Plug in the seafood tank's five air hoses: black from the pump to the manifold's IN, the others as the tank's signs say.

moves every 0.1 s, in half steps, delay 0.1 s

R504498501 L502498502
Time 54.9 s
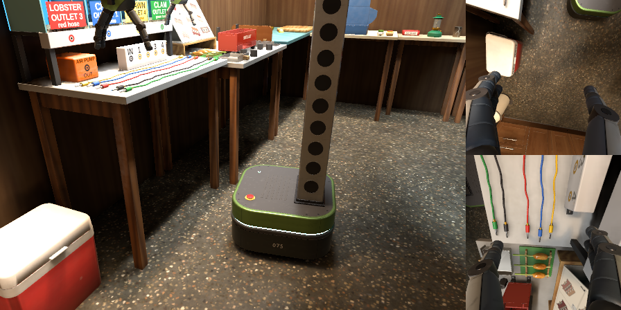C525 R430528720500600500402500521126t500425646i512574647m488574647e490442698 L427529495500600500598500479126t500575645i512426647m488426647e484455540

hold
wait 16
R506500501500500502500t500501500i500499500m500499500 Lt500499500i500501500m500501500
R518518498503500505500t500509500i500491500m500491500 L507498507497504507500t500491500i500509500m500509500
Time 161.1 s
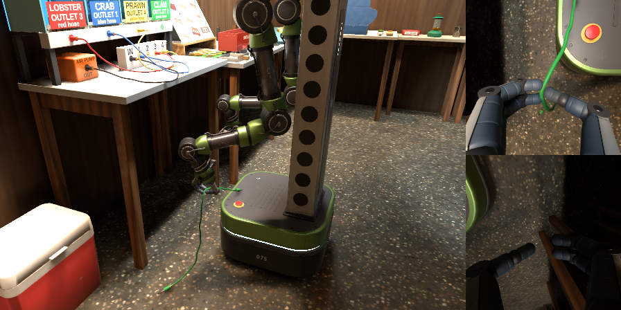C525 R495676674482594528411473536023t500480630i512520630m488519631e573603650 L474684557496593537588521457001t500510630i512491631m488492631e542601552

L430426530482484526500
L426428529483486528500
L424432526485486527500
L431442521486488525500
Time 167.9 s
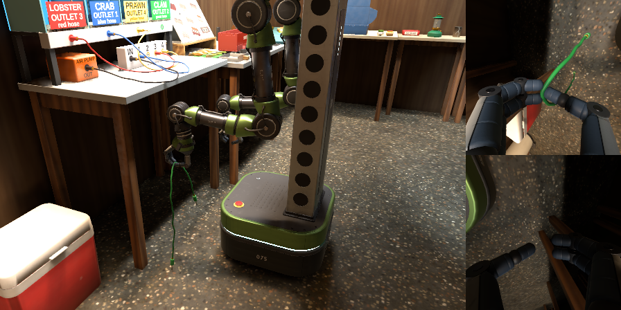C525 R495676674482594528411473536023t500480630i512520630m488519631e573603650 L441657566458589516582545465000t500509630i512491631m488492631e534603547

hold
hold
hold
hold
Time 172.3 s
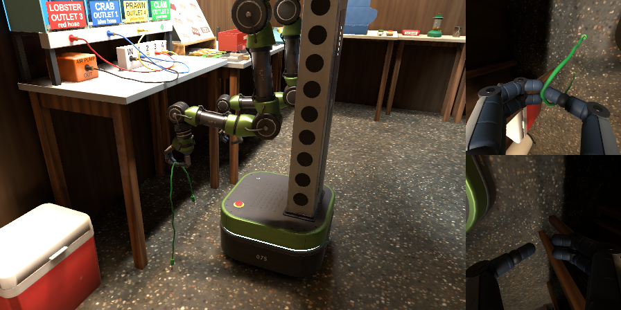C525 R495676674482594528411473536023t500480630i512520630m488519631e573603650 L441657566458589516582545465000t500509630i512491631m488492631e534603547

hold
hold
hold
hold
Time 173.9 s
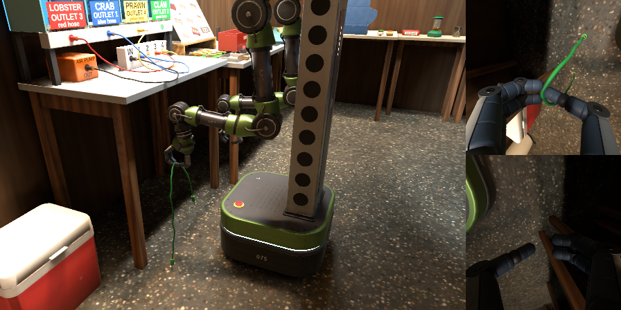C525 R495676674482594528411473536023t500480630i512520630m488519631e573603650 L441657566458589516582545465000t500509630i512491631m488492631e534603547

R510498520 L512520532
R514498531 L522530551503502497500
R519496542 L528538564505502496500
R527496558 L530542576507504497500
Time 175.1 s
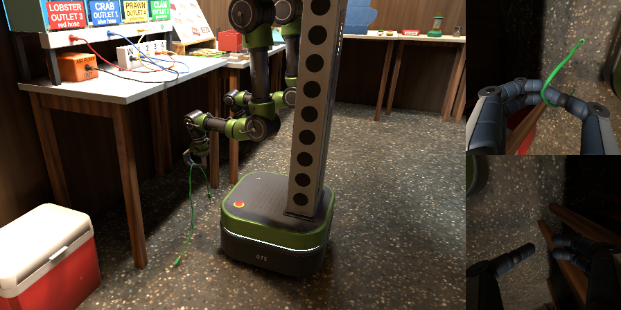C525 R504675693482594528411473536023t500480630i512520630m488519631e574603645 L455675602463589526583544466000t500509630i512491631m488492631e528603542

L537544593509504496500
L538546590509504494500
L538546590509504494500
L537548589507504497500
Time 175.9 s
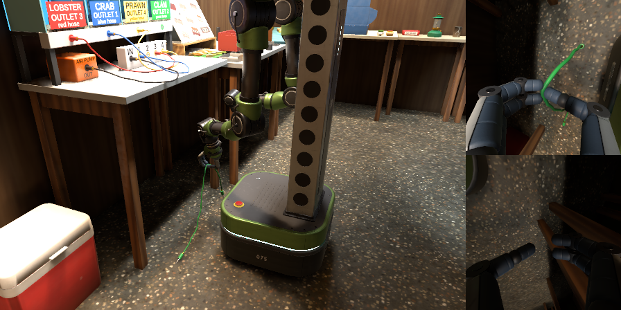C525 R505675694482594528411473536023t500480630i512520630m488519631e574603645 L468693635468588535583544466000t500509630i512491631m488492631e515604554

L521576554
L504584516
L487584479
L477572453
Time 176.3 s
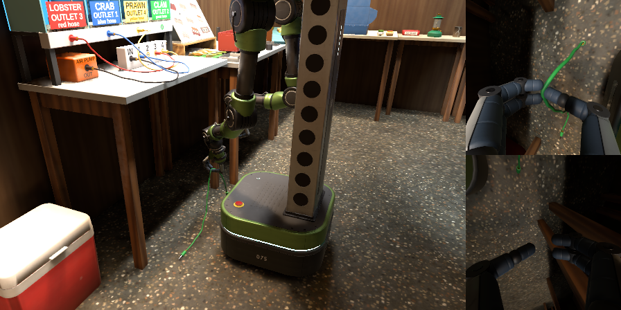C525 R505675694482594528411473536023t500480630i512520630m488519631e574603645 L472705645468588535583544466000t500509630i512491631m488492631e509603566

L474558444
L475544443
L477536447
L478532450
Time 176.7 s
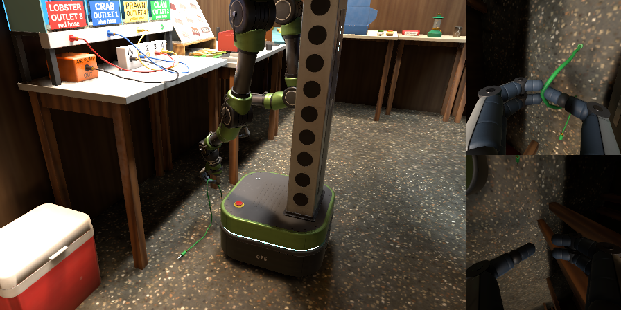C525 R505675694482594528411473536023t500480630i512520630m488519631e574603645 L468717637468588536583544466000t500509630i512491631m488492631e505602569

L480528454
L483522462
L486518469
L491510482
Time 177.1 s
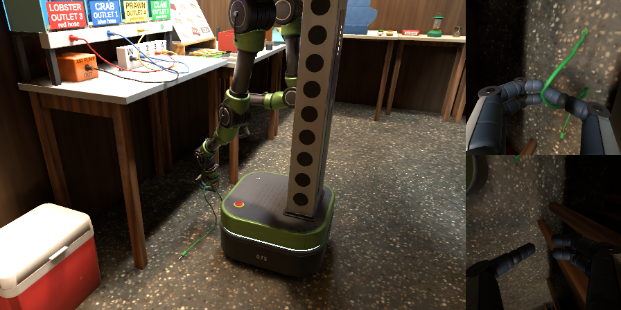C525 R505675694482594528411473536023t500480630i512520630m488519631e574603645 L464722628469588536583544466000t500509630i512491631m488492631e502602569

L496504491
hold
hold
hold
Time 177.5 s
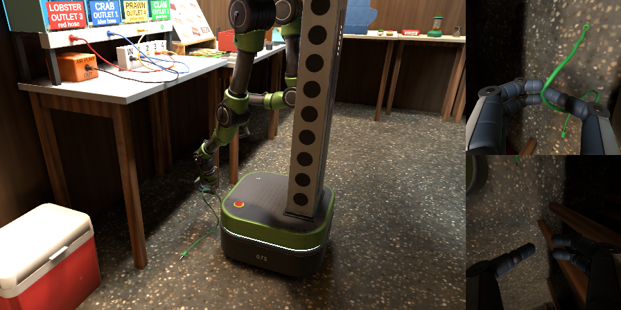C525 R505675694482594528411473536023t500480630i512520630m488519631e574603645 L463724626468588536583544466000t500509630i512491631m488492631e501601569

hold
hold
hold
hold
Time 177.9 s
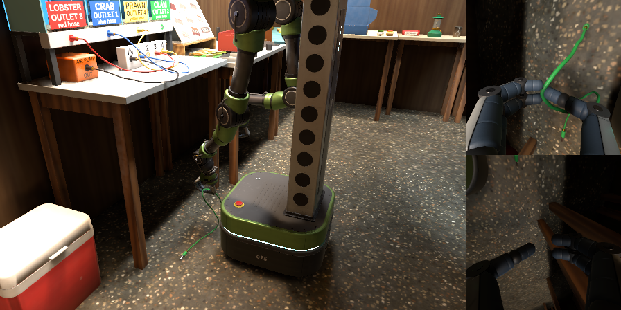C525 R505675694482594528411473536023t500480630i512520630m488519631e574603645 L463724626468588535583544466000t500509630i512491631m488492631e501601569

hold
R500500500
R500504500 Le506508493
R500508500 Le510514487
R502512499 Le514520482
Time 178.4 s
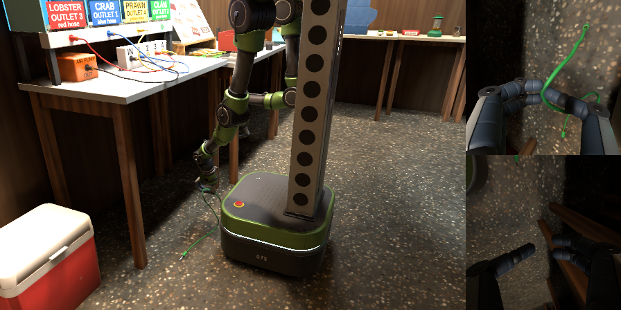C525 R505675694482594528411473536023t500480630i512520630m488519631e574603645 L463724626468588535583544466000t500509630i512491631m488492631e502602569

R502516499e500518500 Le516524481
R502520499e498522501 Le517528478
R500524500e498526501 Le520532475
R500526500e498528501 Le522536474
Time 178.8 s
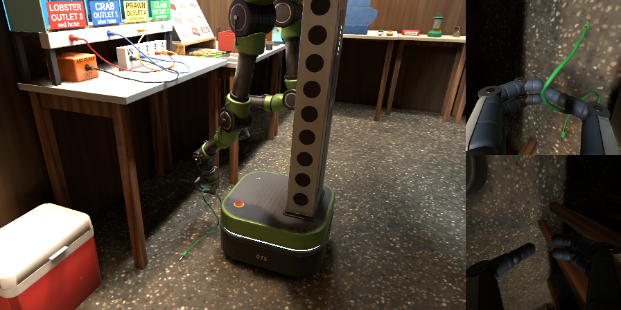C525 R505678694482594528411473536023t500480630i512520630m488519631e574606645 L463724626469588535583543466000t500509630i512491631m488492631e504606566

R500530500e498532501 Le522538474
R500534500e500536500 Le522540474
R500536500e500538500 L500498500e523544472
R502540499e500542500 Le523546472
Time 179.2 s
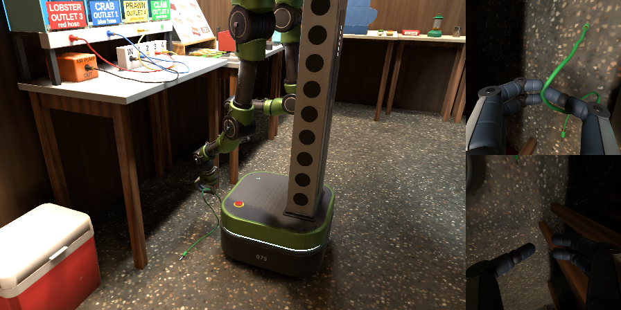C525 R505684694482594528411473536023t500480630i512520630m488519631e573612645 L463724626469588535583543466000t500509630i512491631m488492631e508612561

R502542499e500544500 Le524548473
R502546499e500548500 Le522550474
R500548500e500550500 Le520552475
R500550500e498552501 Le519552477
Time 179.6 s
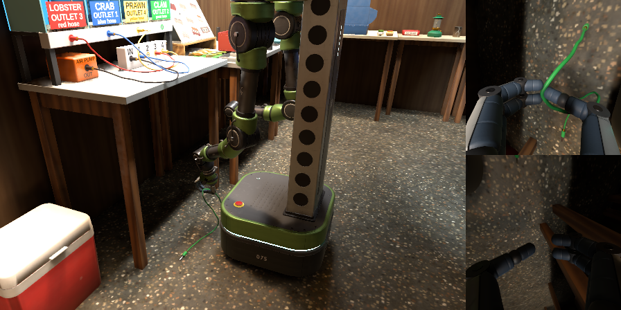C525 R505692694482594528411473536023t500480630i512520630m488519631e574619645 L463724626469588535583543466000t500509630i512491631m488492631e512621556

R500550500e498550501 Le519552477
R502552499e500550500 L500498500e516552481
R502554499e500550500 Le516552481
R501554497e498552501 Le515552483
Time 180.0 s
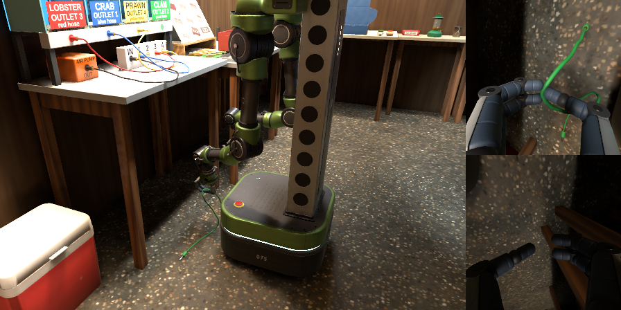C525 R505700694482594528411473536023t500480630i512520630m488519631e573628645 L463723626468588535583544466000t500509630i512491631m488492631e515630552

R499556498e498552501 Le513552484
R500556500e498552501 Le512552487
R500554500e498552501 Le510552487
R502552499e500552500 Le509552490
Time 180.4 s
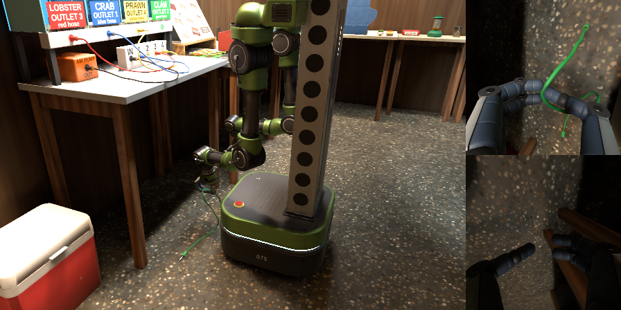C525 R505711694482594528411473536023t500480630i512520630m488519631e573637645 L463723626468588535583543466000t500509630i512491631m488492631e518639549

R502552499e500552500 Le509552490
R502550499e500552500 Le507552491
R500550500e498552501 Le506552493
R500548500e498552501 Le506552493
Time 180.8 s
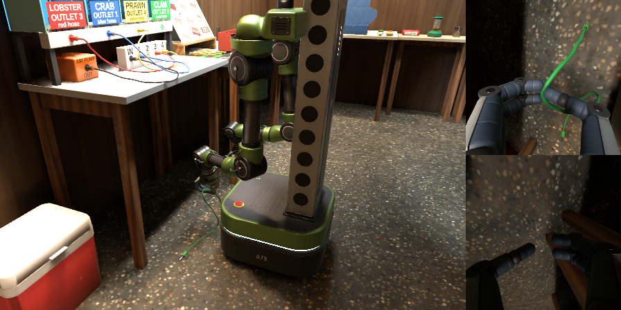C525 R505720694482594528411473536023t500480630i512520630m488519631e573647645 L463723626468588535583544466000t500509630i512491631m488492631e519648548

R500550500e498552501 Le504552494
R500548500e500552500 Le505552496
R500548500e500552500 Le503552497
R500544500e500552500 Le501552497
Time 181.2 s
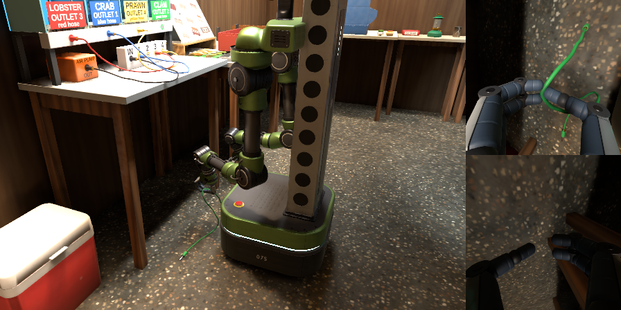C525 R505729694482594528411473536023t500480630i512520630m488519631e573656645 L463723626468588536583544466000t500509630i512491631m488492631e520657546

R502542499e502552499 Le502552499
R502538499e502548499 L500500500e500548500
R500536500e500542500 Le500542500
R500532500e498536501 Le498536501
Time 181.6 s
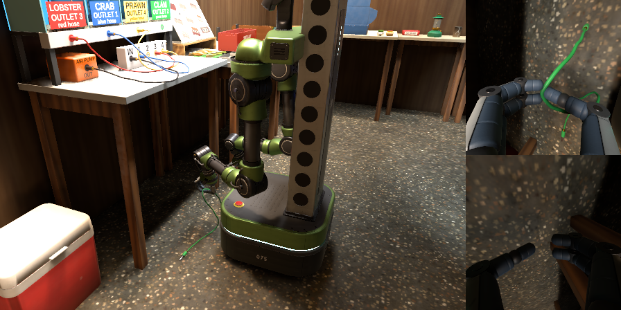C525 R505737694483594528411473536023t500480630i512520630m488519631e574665645 L463723626468588535583544466000t500509630i512491631m488492631e521666546

R500530500e498530501 Le498530501
R500528500e498526501 Le499526503
R500524500e498524501 Le498524501
R500520500e498520501 L500502500
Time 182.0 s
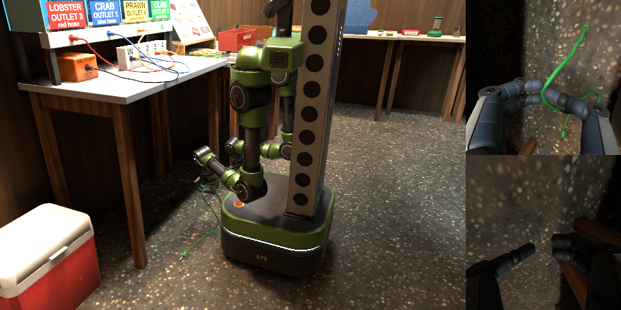C525 R505743694483594528411473536023t500480630i512520630m488519631e574671645 L463723626468588535583544466000t500509630i512491631m488492631e520672546

R500514500e500516500
R500510500e500512500
R500508500
hold
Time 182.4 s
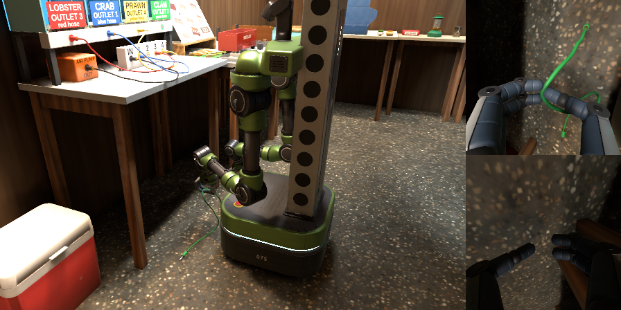C525 R505746694482594528411473536023t500480630i512520630m488519631e574674645 L463724626468588535583544466000t500509630i512491631m488492631e520675546

hold
hold
L496518489497500499500
L490538476493498498500
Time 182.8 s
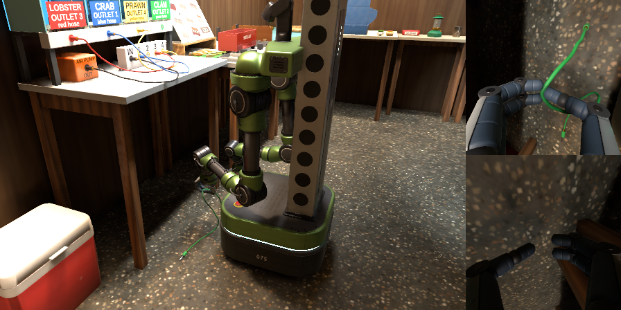C525 R505746694482594528411473536023t500480630i512520630m488519631e573674645 L463724626468588535583544466000t500509630i512491631m488492631e520676546

L483564464488496496500
L481580458485496495500
L481592458483494494500
L483596462483494494500
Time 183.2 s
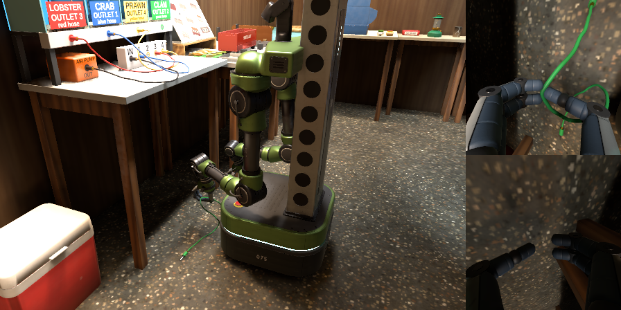C525 R505746694482594528411473536023t500480630i512520630m488519631e573674645 L460735620470591528585539465000t500509630i512491631m488493631e520676547

L485598467483494494500
L487598473483496496500
L491592478485496495500
L493580483488496496500
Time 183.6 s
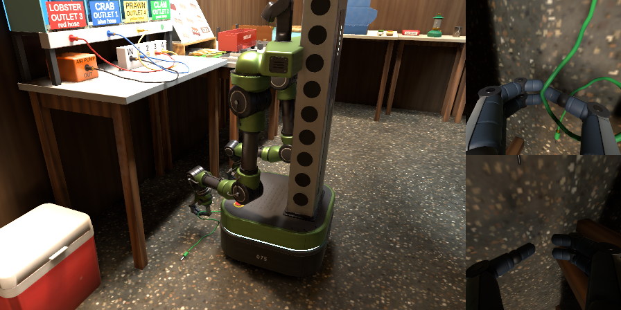C525 R505746694482594528411473536023t500480630i512520630m488519631e573674645 L457753614473595517588532464000t500509630i512492631m488493630e517676550

L496564489490496497500
L497548493492498497500
L499528496
L499512498497500499500
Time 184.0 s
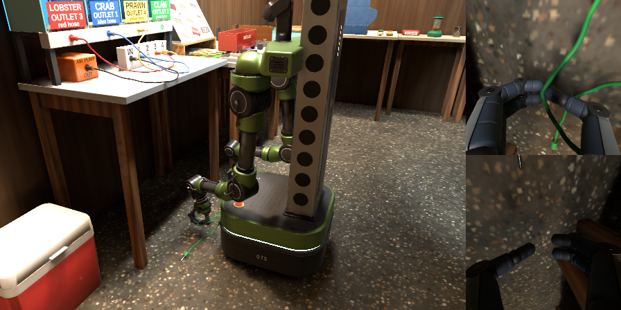C525 R505746694482594528411473536023t500480630i512520630m488519631e573674645 L456763612474596512589528464000t500509630i512492631m488493630e513675555

hold
hold
hold
hold
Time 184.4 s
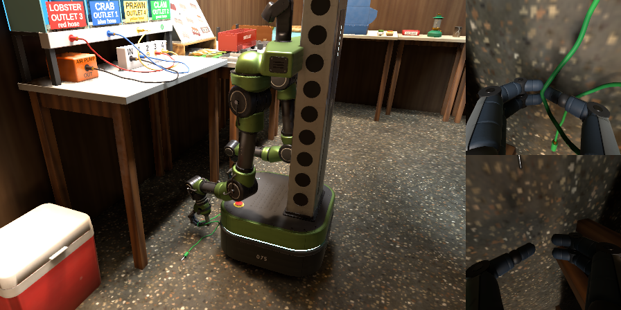C525 R505746694482594528411473536023t500480630i512520630m488519631e573674645 L456765612475596510589527464000t500509630i512492631m488493630e512675556

hold
L496500501 B498500500
L489500504 B495500500
L483498507 B491500500
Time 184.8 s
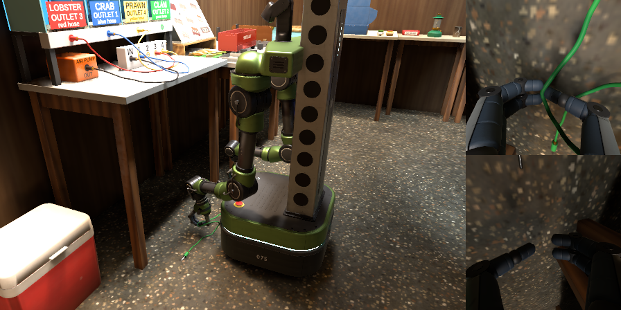C525 R505746694483594528411473536023t500480630i512520630m488519631e574674645 L456765612475596510589527463000t500509630i512492631m488493630e512675556

L478498509 B489500500
L474498510 B487500500
L470500512 B486500500
L468498512 B486500500
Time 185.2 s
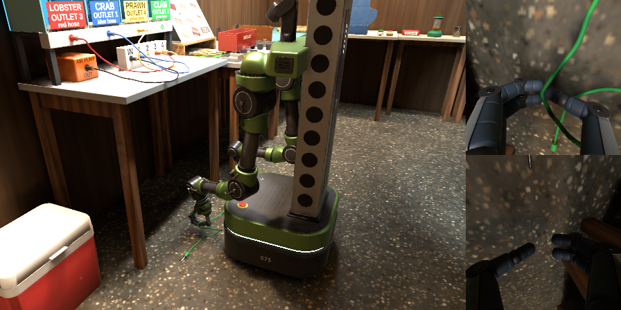C525 R510746692482594528411473536023t500480630i512520630m488519631e578674643 L457765611475596510589527464000t500509630i512492631m488493630e513675557

L470500512 B486500500
L472500511 B488500500
L476500510 B490500500
L481498507 B493500500
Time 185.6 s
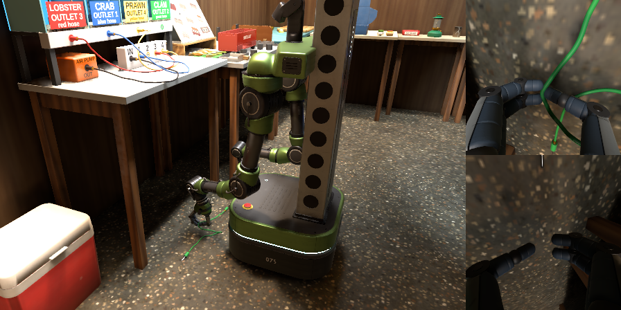C525 R514746690482594528411473536023t500480630i512520630m488519631e583674641 L457765611475596511589527464000t500509630i512492631m488493630e514674558

L489498504 B496500500
hold
hold
hold
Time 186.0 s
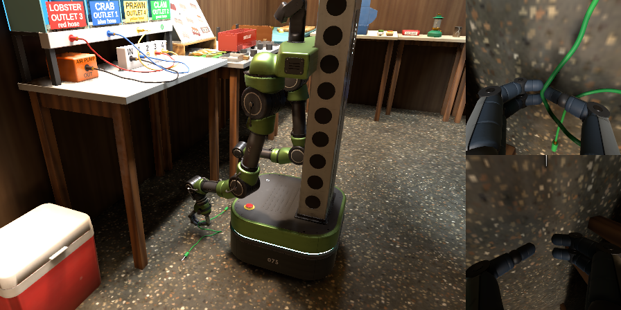C525 R516746689482594528411473536023t500480630i512520630m488519631e585674640 L456765612475596510589527464000t500509630i512492631m488493630e514674559

hold
Lt500493496i500504498m500504499
Lt500499498i500499499m500499500
Lt500507499i500493500m500492500
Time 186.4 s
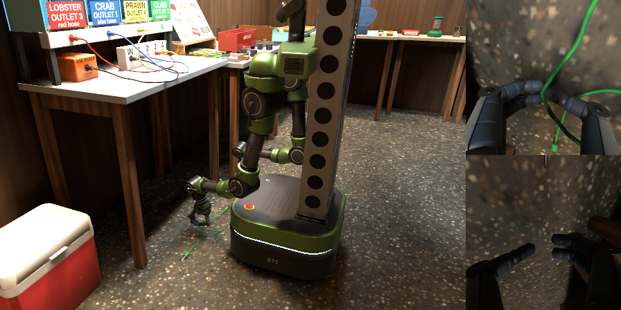C525 R516746689482594528411473536023t500480630i512520630m488519631e585674640 L456765612475596510589527464000t500509630i512491631m488493630e514674559

Lt500511499i500490500m500488500
Lt500511500i500490500m500488501
Li500494500m500493501
Lt500502500
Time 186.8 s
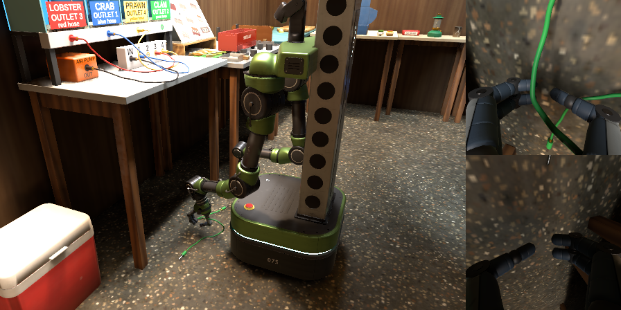C525 R516746689482594528411473536023t500480630i512520630m488519631e585674640 L456765612475596510589527464020t500520629i512482631m488482630e514674559

hold
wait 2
L500498500
L500496500
R494500491 L500484494
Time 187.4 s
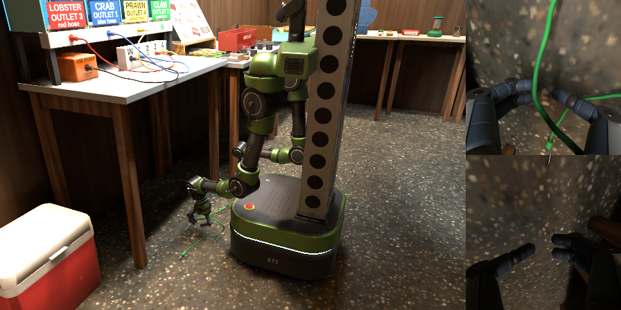C525 R516746689482594528411473536023t500480630i512520630m488519631e585674640 L456765612475596510589527464023t500521629i512480631m488481631e514674559

R479506474499502496500 L496462478497500499500
R461512451498504494500 L492446454495500498500
R446518433498504494500 L486446420490498497500
R437524422499504496500 L482460393485498495500
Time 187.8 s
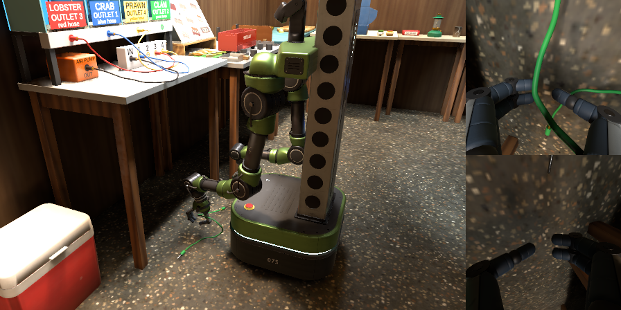C525 R512748684485595528411475538023t500480630i512520630m488519631e583674642 L455759607475597509589526463023t500521629i512480631m488481631e516674556

R434530419496504495500 L479480375481498495500
R434536419494506491500 L477498371478498494500
R434542421493506488500 L477516371479498495500
R441550427493506483500 L478530380481498495500
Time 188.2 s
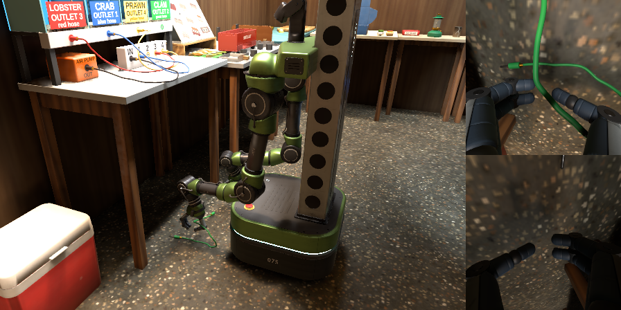C525 R500754670490596527411479541023t500480630i512520630m488519631e574676647 L451755585479598498590519462023t500521629i512480631m488481631e519675551

R451556440494506485500 L482544395481498495500
R463556456494504490500 L486550420483500496500
R479550474496504495500 L491552450486500497500
R489538487497502497500 L496542474
